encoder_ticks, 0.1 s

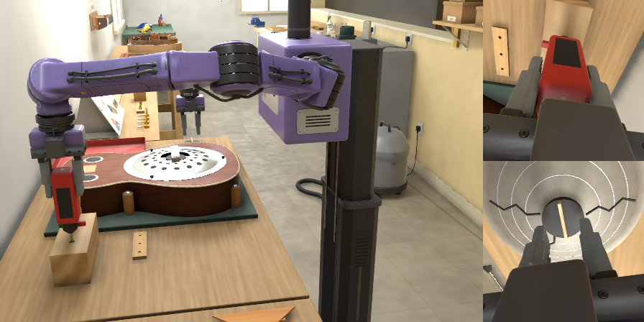R joints 132 110 41 137 -66 -116 -19, 323 -370 66, 0 1 -100, 100 0 0, 36. L joints 112 42 59 59 80 102 -110, 626 379 173, 1 0 -100, 100 0 1, 46. Torso joints 784. Base. Camera 439 1378 552, -15 -93 -32, -99 17 -2
3555,3303,2518,3608,1292,732,1830,36,3317,2526,2725,2721,2954,3213,795,46,784,0,0,2048

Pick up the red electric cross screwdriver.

3554,3308,2520,3610,1291,730,1828,36,3354,2514,2715,2706,2949,3260,766,36,785,0,0,2048
